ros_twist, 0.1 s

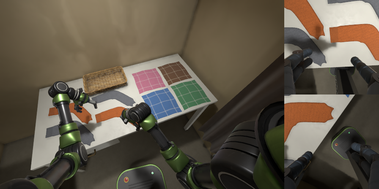R 404 -13 1016, 0 0 -100, -64 -77 0, 82, tips 0 -50 146, 12 49 147, -12 49 147. L 574 253 1017, 0 0 -100, 0 -100 0, 82, tips 0 50 146, 12 -49 147, -12 -49 147. Base. Head -12 55. Camera 100 -19 1762, 56 -12 -82, -21 -98 0

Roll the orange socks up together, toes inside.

right_twist: {linear: {x: 0.000, y: 0.000, z: 0.000}, angular: {x: 0.00, y: 0.00, z: 0.00}}
right_gripper: {position: 0.082}
right_thumb: {thumb_x: 0.000, thumb_y: 0.000, thumb_z: 0.000}
right_index: {index_x: 0.000, index_y: 0.000, index_z: 0.000}
right_middle: {middle_x: 0.000, middle_y: 0.000, middle_z: 0.000}
left_twist: {linear: {x: 0.004, y: 0.001, z: -0.003}, angular: {x: 0.00, y: 0.00, z: 0.00}}
left_gripper: {position: 0.082}
left_thumb: {thumb_x: 0.000, thumb_y: 0.000, thumb_z: 0.000}
left_index: {index_x: 0.000, index_y: 0.000, index_z: 0.000}
left_middle: {middle_x: 0.000, middle_y: 0.000, middle_z: 0.000}
cmd_vel: {linear: {x: 0.161, y: 0.194}, angular: {z: 0.12}}
head: {pan: 0.00, tilt: 0.00}
